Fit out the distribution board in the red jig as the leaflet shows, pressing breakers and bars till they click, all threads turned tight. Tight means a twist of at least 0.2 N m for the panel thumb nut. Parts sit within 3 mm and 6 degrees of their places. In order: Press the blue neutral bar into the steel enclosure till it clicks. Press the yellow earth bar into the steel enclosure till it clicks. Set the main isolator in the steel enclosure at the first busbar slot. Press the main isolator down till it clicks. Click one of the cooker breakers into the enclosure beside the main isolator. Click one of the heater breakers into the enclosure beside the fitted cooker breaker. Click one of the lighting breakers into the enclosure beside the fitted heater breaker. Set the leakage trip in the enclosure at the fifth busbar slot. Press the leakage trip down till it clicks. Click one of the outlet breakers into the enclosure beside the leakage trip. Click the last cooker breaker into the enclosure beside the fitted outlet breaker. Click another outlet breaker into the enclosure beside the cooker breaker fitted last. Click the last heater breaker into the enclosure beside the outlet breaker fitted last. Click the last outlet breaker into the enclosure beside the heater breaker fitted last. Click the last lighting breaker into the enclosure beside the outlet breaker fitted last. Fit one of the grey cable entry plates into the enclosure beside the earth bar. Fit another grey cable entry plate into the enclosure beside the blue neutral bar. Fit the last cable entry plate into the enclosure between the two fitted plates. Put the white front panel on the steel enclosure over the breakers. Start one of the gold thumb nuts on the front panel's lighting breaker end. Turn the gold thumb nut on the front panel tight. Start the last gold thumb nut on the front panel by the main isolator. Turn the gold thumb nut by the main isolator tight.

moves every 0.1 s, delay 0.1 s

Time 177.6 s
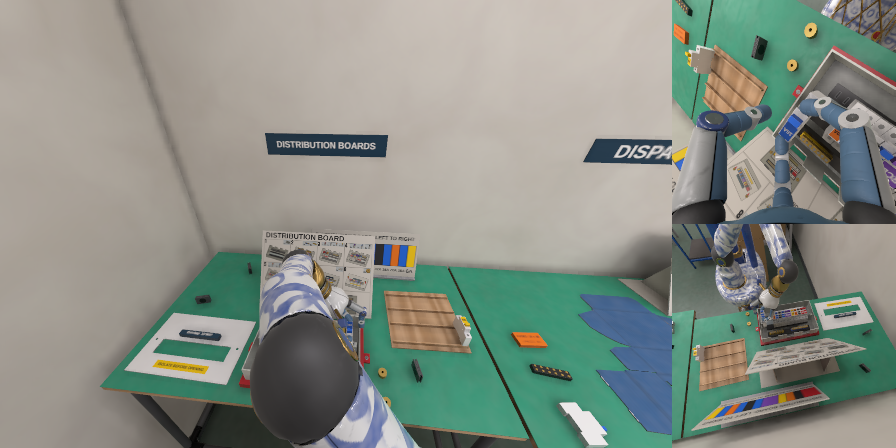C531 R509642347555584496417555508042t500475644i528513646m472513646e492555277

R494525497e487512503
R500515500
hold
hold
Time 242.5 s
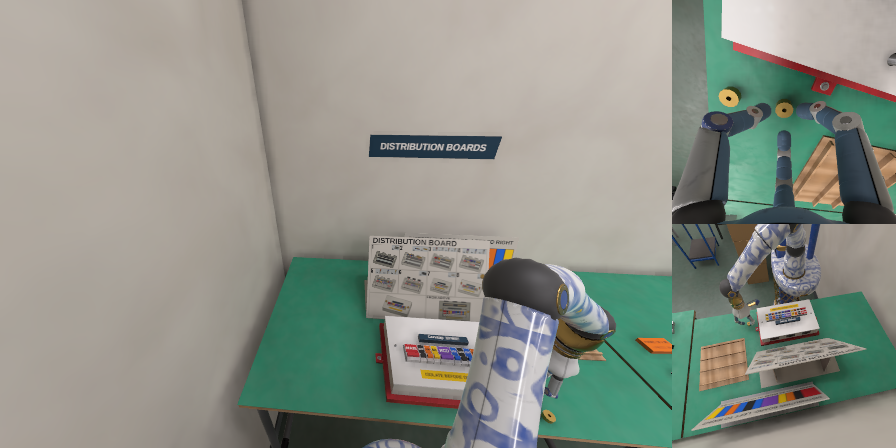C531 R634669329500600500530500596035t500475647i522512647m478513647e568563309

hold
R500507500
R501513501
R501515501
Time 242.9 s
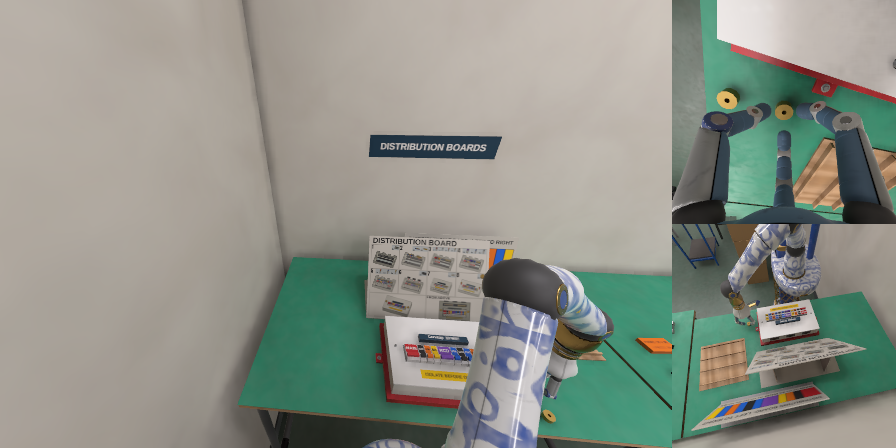C531 R634671329500600500529500596035t500475647i522512647m478513647e568563310

R500513500t500503500i497499500m503498500
R500507500t500509500i493496500m508495500
R500502500t500503499i498499499m502498499
Rt500506498i493496497m508495497
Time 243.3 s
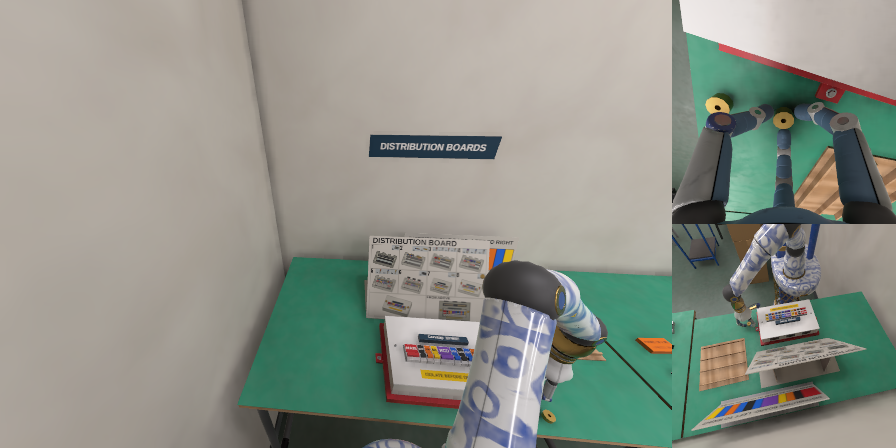C531 R634676329500600500530500596026t500480647i518511647m482510647e570566311

Rt500504500i497498500m504498500
hold
Rt500501499i498499499m502499499
Rt500505496i492495495m508495494
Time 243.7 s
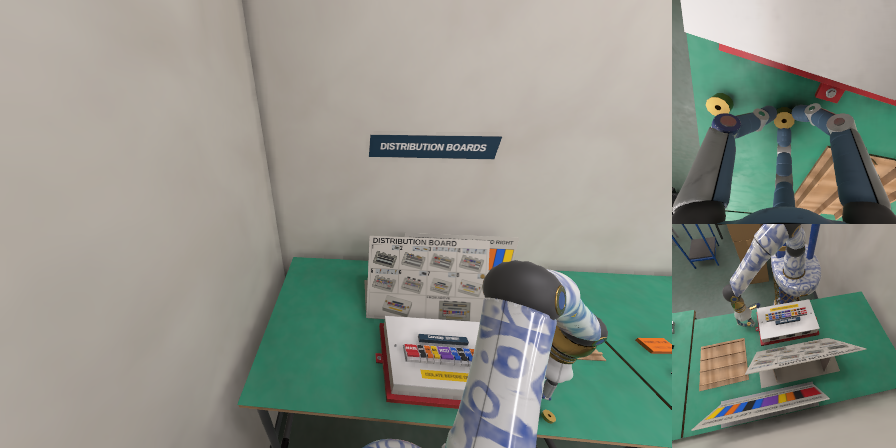C531 R634676329500600500530500596021t500482647i517510647m485509647e570566311

Rt500509494i486492491m513492491
Rt500510495i487493493
R500498499
R500488500
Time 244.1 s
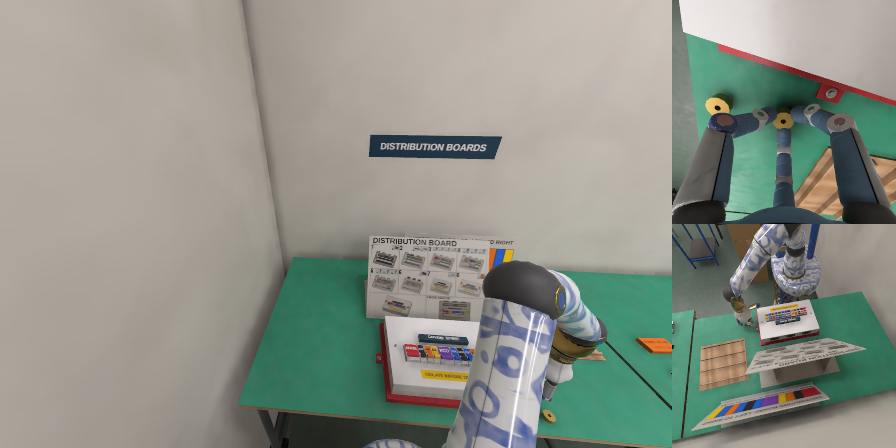C531 R634676329500600500529500596019t500482645i515509645m486508645e570566311

R499476500499499500500e490492496
R497469501500493500500e488488493
R495470503500485500500
R493479504500476500500
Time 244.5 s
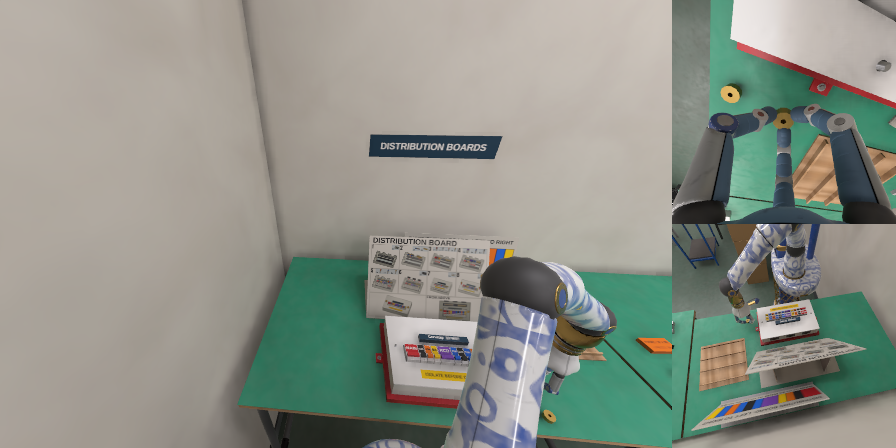C531 R633665329500600500522500598019t500482645i515509645m486508645e566562309

R491488506500470500500
R490492507500467499500
R490493506499466499500
R490493506499467500500
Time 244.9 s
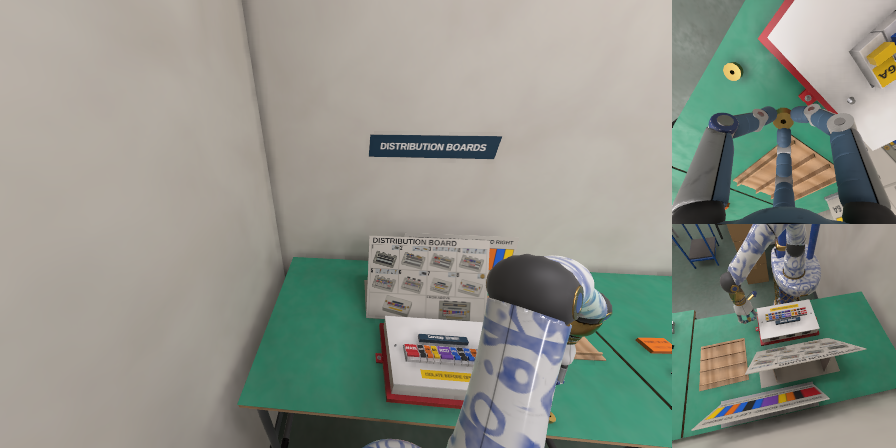C531 R629660332501600500477500597019t500482645i515509645m486508645e564557304

R490493506500466500500
R489493506500466500500m511492494
R489493507500466500500
R490493507500467500500e497495494
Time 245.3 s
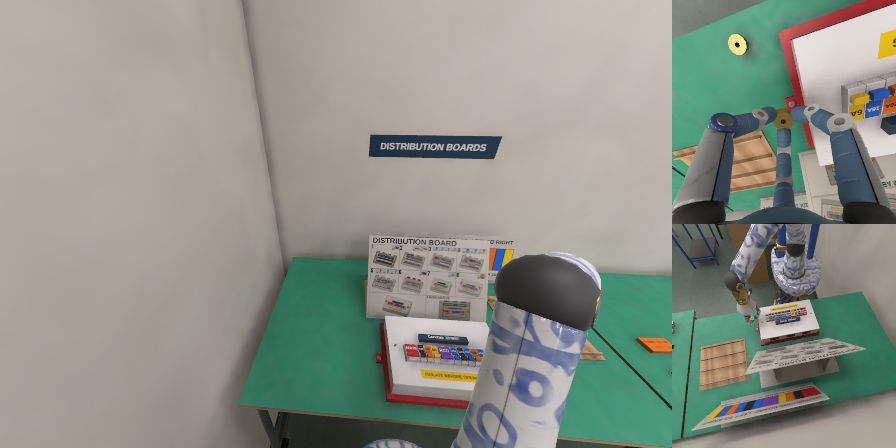C531 R625657335500600500432501573019t500482645i515509645m486508645e563554299

R490493506500467500500e496495494
R489493506500467500500
R490493506500466500500
R490493506500466500500
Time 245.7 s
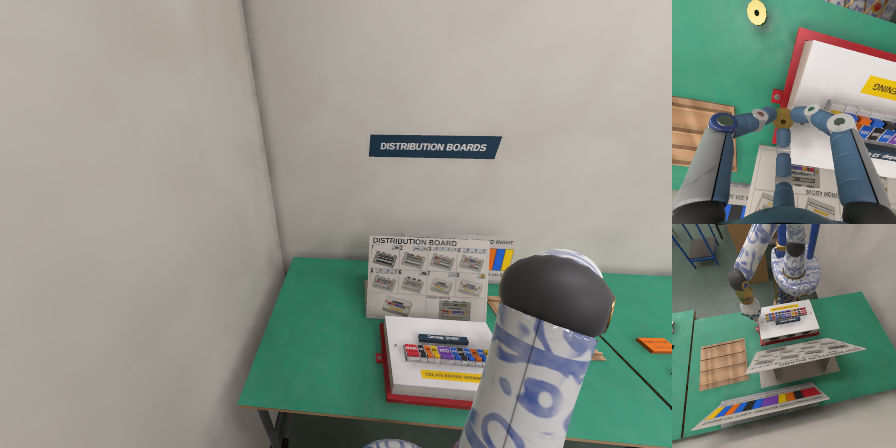C531 R620654338500600500405500531019t500482645i515509645m485508645e562551296

R489493507500466500500
R490492506500467500500
R490493506500469500500
R492497505500475500500
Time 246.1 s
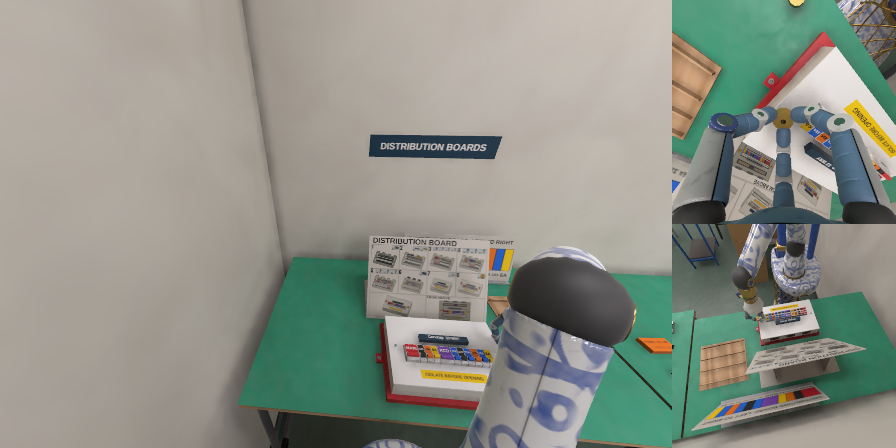C531 R616651340500600500402500480019t500482645i515509645m485508645e562549293

R495500503500483500500
R498500501500492500500
R499500500500497500500
hold
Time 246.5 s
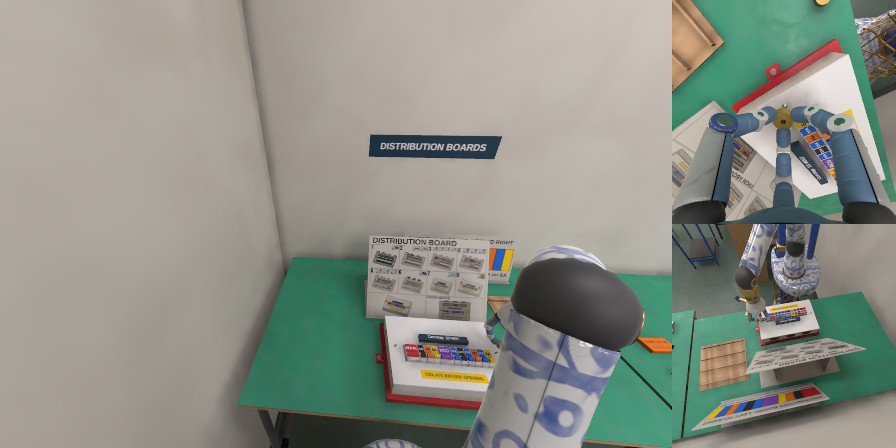C531 R614651342500600500409500460019t500482645i515509645m485508645e562549292

R500500500
R500501500
R499506500t500510495i488493493m513492493
R498510499
R499509499
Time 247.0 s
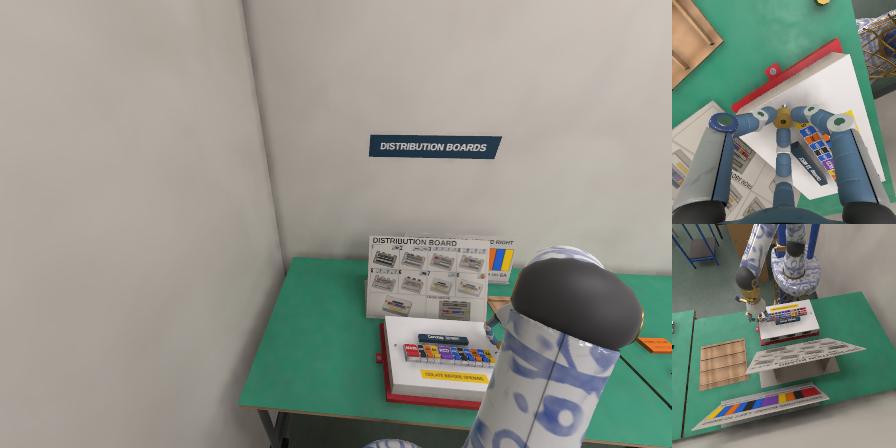C531 R614652342500600499409500459019t500482645i515509645m485508645e562549292

R500506500
R500504500
R500504500
R500504500
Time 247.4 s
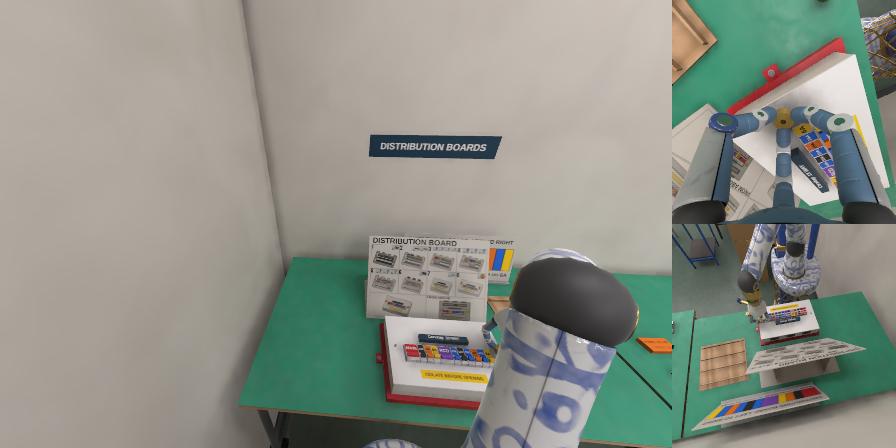C531 R613655341500600499409500459019t500482645i515509645m485508645e562549293

R500503500
hold
R500499500500504500500
R500499500500524500500
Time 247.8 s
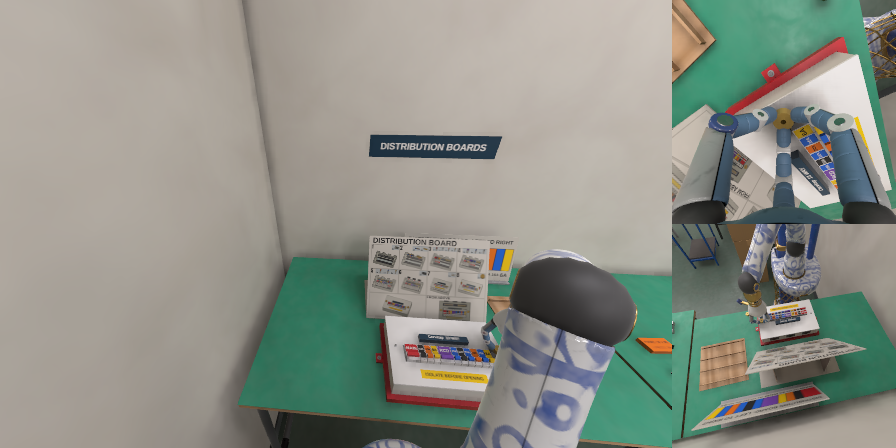C531 R613656341500600500409500459019t500482645i515509645m485508645e563550293

R500499500500542500500t500508497i491494496m510494495e492502509
R500498500500532500500t500503499i497498499m503498499
R500496500t500501500i499500500m500499500
R501494500500494500500m500499500
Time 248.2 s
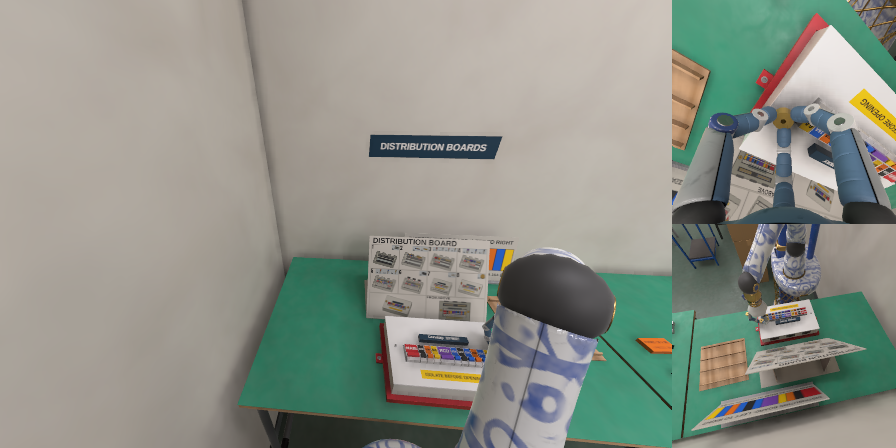C531 R613656341500600499400500500020t500482646i516508645m485509646e560550295

R501492501500485500500t500501499
R501496500500482500500
R500501500500482500500t500500502i500500502m501500501
R500502500500482500500t500501502i499499502m503499501
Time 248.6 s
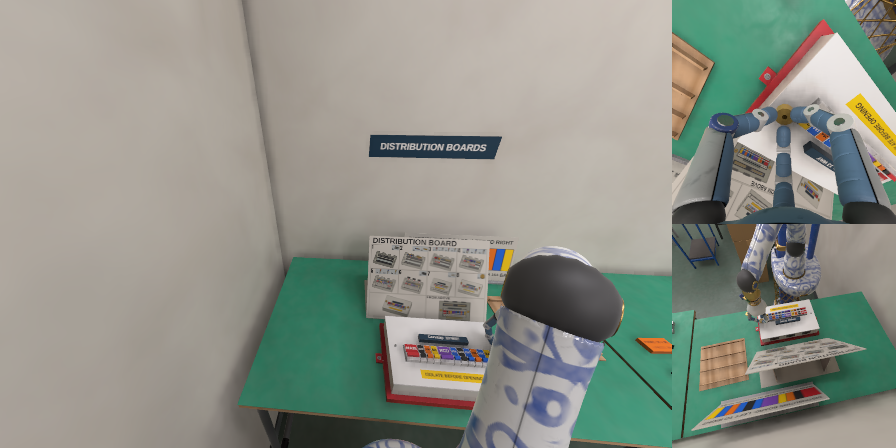C531 R614654341500600500401500484018t500482645i515509645m485508646e561550294

R500502500500483500500t500502501i498499501
R500502500500489500500t500505500i500500501m500501500
Rt500503499i496497498m504499498
Rt500505497i493495496m508497496
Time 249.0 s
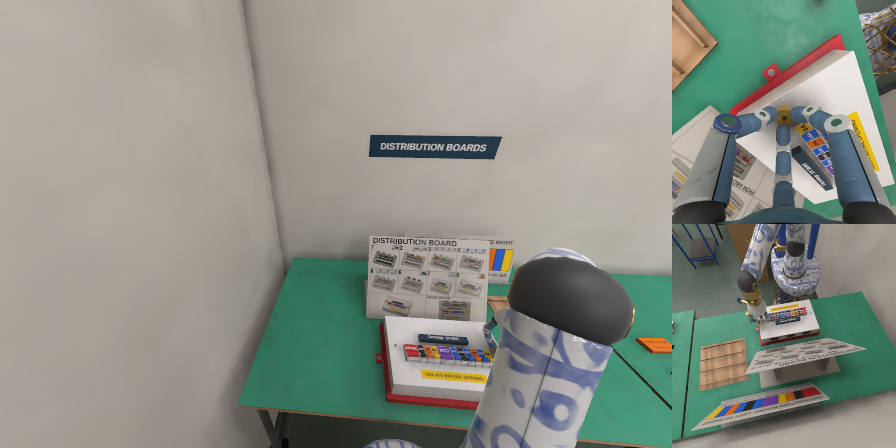C531 R614655342500600500408500462017t500483647i515509647m486507647e562550293

hold
R500501500500505500500
R500501500500525501500t500503499
R500502499500547501500t500502499i494497497m507497497
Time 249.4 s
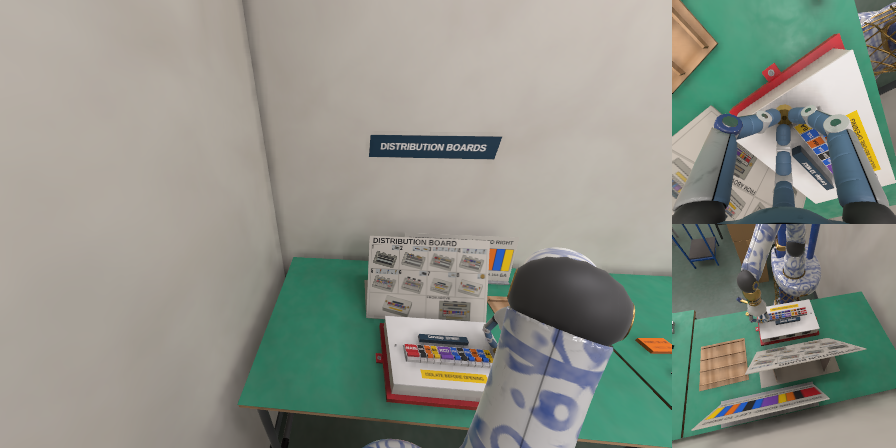C531 R614654342500600500405500468011t500487644i513507645m488506645e562550293

R500503499499558500500t500503500i492497497e490503511
R500503499499561500500t500503499i491496496m508495496
R500503499499561501500t500504498i490496495m509495495
R500503499500560501500t500505497i489495494m511494494e490505512
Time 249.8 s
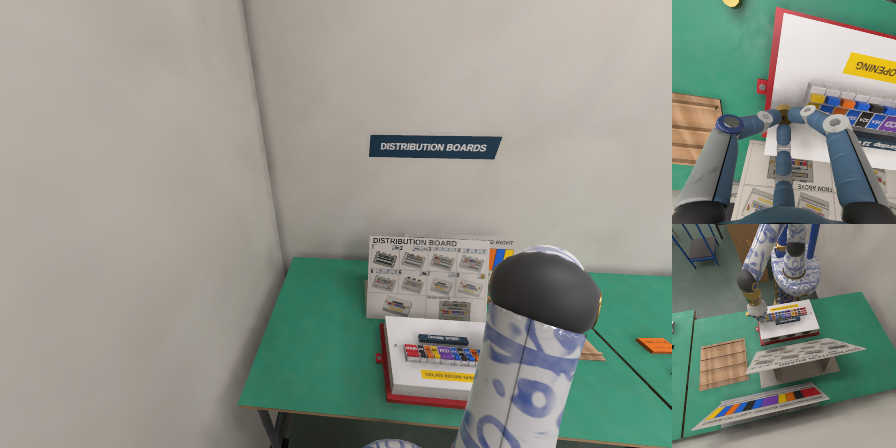C531 R614654341500600500413500550011t500488645i513506646m488507646e559550297

R499503499499561501500i489494494
R499503499499561501500t500507497i487494493m513493493
R499503499499561501500i487493492m514493492
R498504499499561501500t500508496i485493491m515492491e488508515
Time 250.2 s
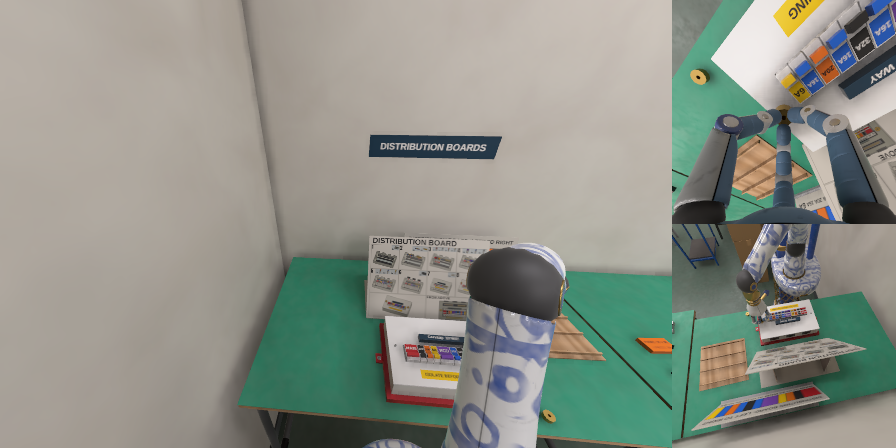C531 R614654341500600500485500599011t500488644i513506646m488507646e554552301

R498504499499561501500e487510516
R498504500499560501500e488510516
R497504500499560501500e488511516
R497504500499561502500e488512516
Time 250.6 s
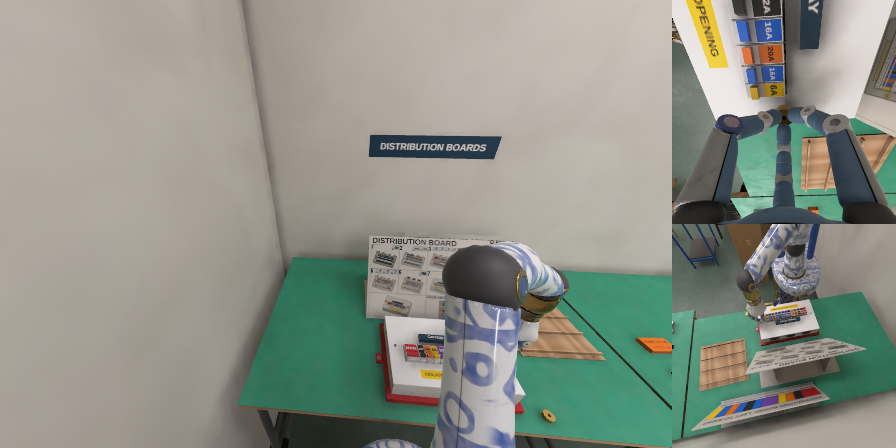C531 R614654341500600500568500573011t500488644i513506646m488507645e549555307

R497504500499560502500e488513517
R497504501499560501500e488514517
R497505501499561501500e488516517
R498505501499560501500e489517517
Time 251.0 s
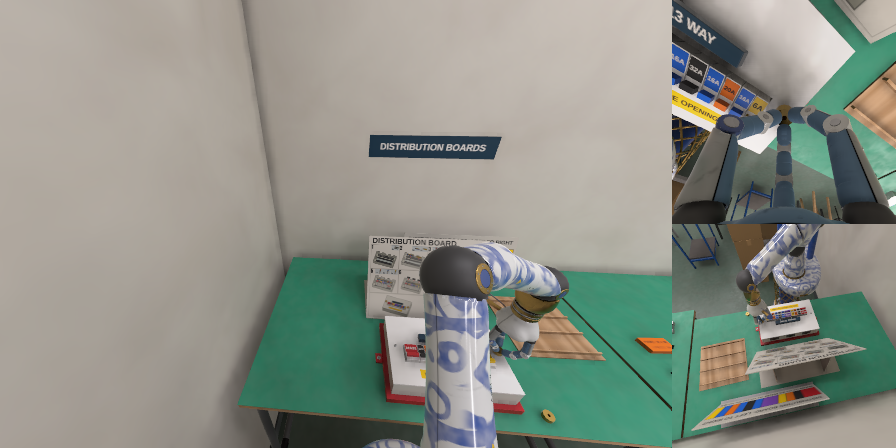C531 R614654341500600500600500492011t500488644i513507645m488507645e544560313

R498505502499560502500e490518517
R498505502499561502500e490519517
R498505502499561501500i485492492e490520516
R498505502499560501500e491520515
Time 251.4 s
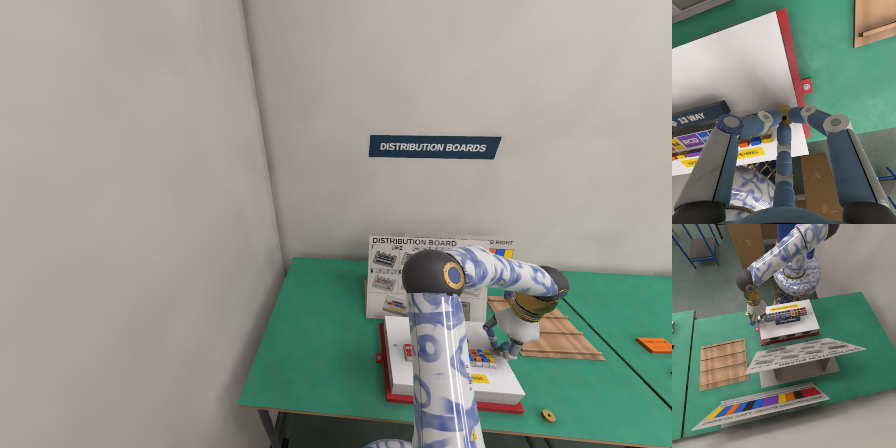C531 R614654342500600500557500418011t500488644i513506645m488507645e539567320

R499505502500560501500e492520515
R499505502500561501500e493521514
R499505502499561501500e494521513
R499505502499556501500i485493492m514492492e496520512
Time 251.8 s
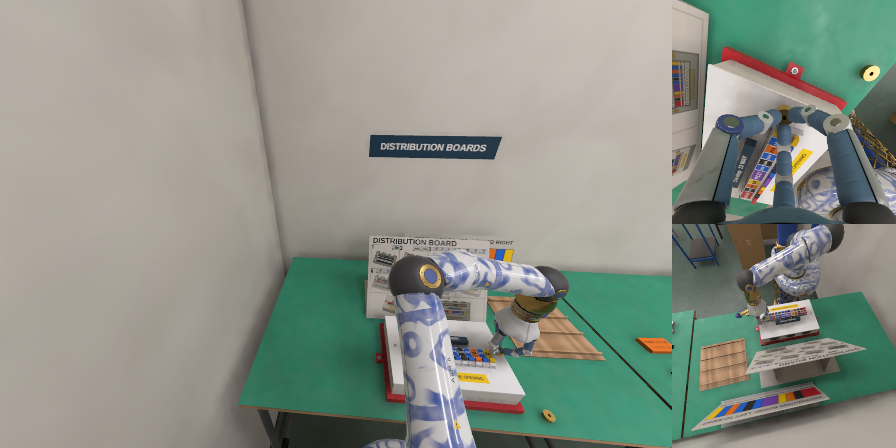C531 R614654342500600500471500404011t500488644i513506645m488507645e536575326

R499504501500536501500t500504498i490495495m510494495
R499502501500509501500t500497501i498500499m501499499
R499501501500478501500t500492502i504504501m495503501
R499500501500454500500t500491502i505505501m494504501
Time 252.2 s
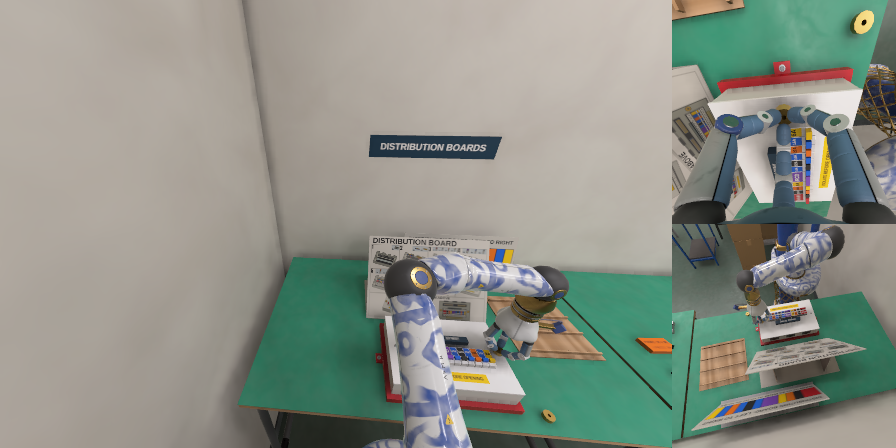C531 R614654341500600500439500420011t500487644i513506645m488506645e534580328

R499500500501443500500t500491503i506505502m493505502e504484490
R500500500501441499500t500496501i506503502m497502501
R500500500501440499500t500499500i503501501
R500499500501440500500t500501500i500499500
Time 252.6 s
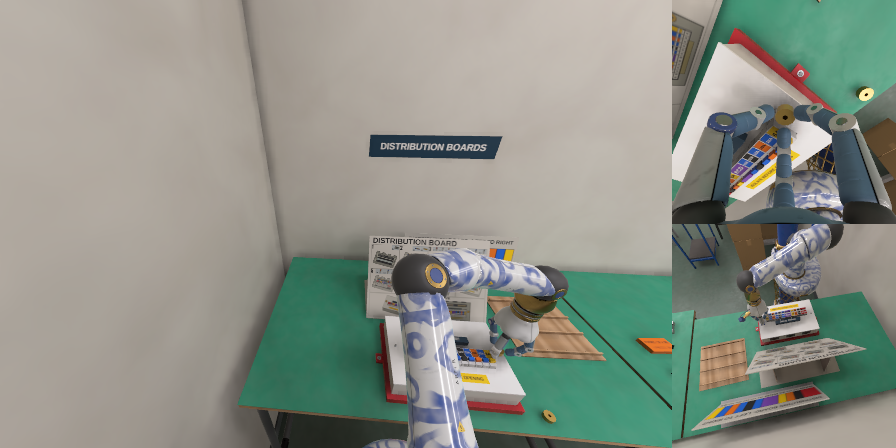C531 R613654341500600499520500402027t500478647i519511647m482510647e536573324

R501499500501442500500t500501500e509483487
R500499500501441499500
R500499500501441499500
R500499500501440500500e511486485
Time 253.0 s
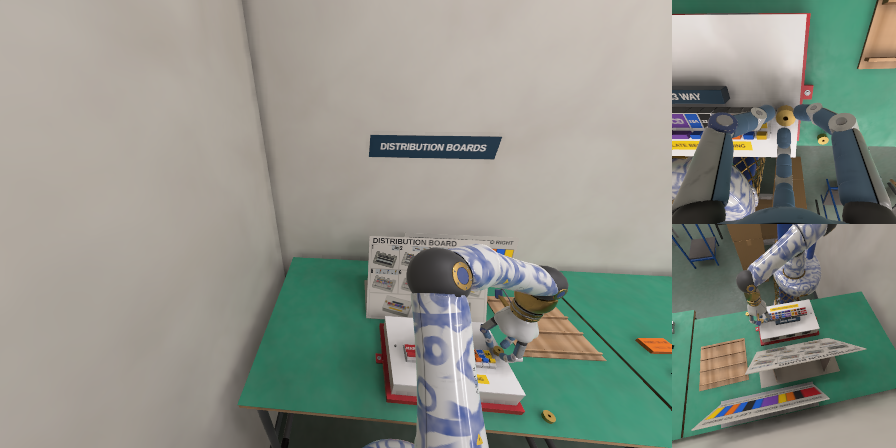C531 R613654341499600499589500454026t500479647i518511647m482510647e541565318

R500500500501441500500
R500500500501442499500
R500499499501441499500
R500499499501441500500e511490487
